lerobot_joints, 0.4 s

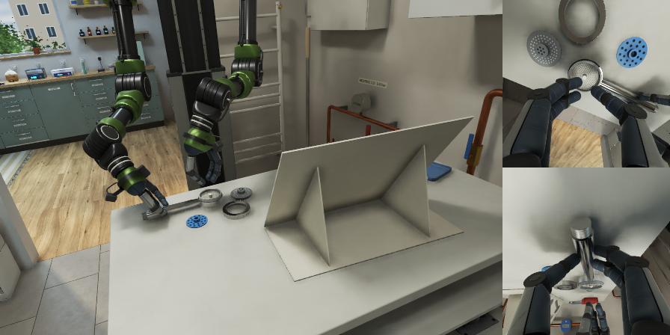R joints 11 6 78 42 -56 156, 541 -186 23, -6 47 -88, -99 -14 -1, 16, tips 0 -17 145, 12 17 146, -12 14 145. L joints -28 12 84 21 -64 144, 521 -51 80, -1 2 -100, 50 -86 -3, 13, tips 0 15 145, 12 -14 147, -12 -15 146. Torso joints 781. Base. Camera 1327 -82 480, -89 18 -43, 23 97 -8
{"right_j1.pos": 11.2, "right_j2.pos": 5.6, "right_j3.pos": 78.3, "right_j4.pos": 42.0, "right_j5.pos": -56.0, "right_j6.pos": 155.5, "right_grip.pos": 12, "right_thumb_x.pos": 0.0, "right_thumb_y.pos": -17.2, "right_thumb_z.pos": 144.8, "right_index_x.pos": 11.5, "right_index_y.pos": 17.3, "right_index_z.pos": 146.0, "right_middle_x.pos": -11.5, "right_middle_y.pos": 14.1, "right_middle_z.pos": 145.2, "left_j1.pos": -28.0, "left_j2.pos": 12.1, "left_j3.pos": 84.4, "left_j4.pos": 21.2, "left_j5.pos": -64.1, "left_j6.pos": 144.4, "left_grip.pos": 10, "left_thumb_x.pos": 0.0, "left_thumb_y.pos": 15.4, "left_thumb_z.pos": 145.1, "left_index_x.pos": 11.5, "left_index_y.pos": -14.2, "left_index_z.pos": 146.6, "left_middle_x.pos": -11.5, "left_middle_y.pos": -14.6, "left_middle_z.pos": 146.1, "t1.pos": 781.3, "forward.pos": 0.0, "left.pos": 0.0, "turn_left.pos": 0.0}

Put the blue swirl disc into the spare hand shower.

{"right_j1.pos": 11.1, "right_j2.pos": 5.7, "right_j3.pos": 78.2, "right_j4.pos": 41.9, "right_j5.pos": -56.0, "right_j6.pos": 155.5, "right_grip.pos": 1, "right_thumb_x.pos": 0.0, "right_thumb_y.pos": -3.7, "right_thumb_z.pos": 139.9, "right_index_x.pos": 11.5, "right_index_y.pos": 2.3, "right_index_z.pos": 140.0, "right_middle_x.pos": -11.5, "right_middle_y.pos": 6.1, "right_middle_z.pos": 142.2, "left_j1.pos": -28.0, "left_j2.pos": 12.2, "left_j3.pos": 84.4, "left_j4.pos": 21.3, "left_j5.pos": -64.1, "left_j6.pos": 144.4, "left_grip.pos": 92, "left_thumb_x.pos": 0.0, "left_thumb_y.pos": 70.8, "left_thumb_z.pos": 146.6, "left_index_x.pos": 11.5, "left_index_y.pos": -68.6, "left_index_z.pos": 147.7, "left_middle_x.pos": -11.5, "left_middle_y.pos": -68.3, "left_middle_z.pos": 148.3, "t1.pos": 781.2, "forward.pos": 0.0, "left.pos": 0.1, "turn_left.pos": 0.0}
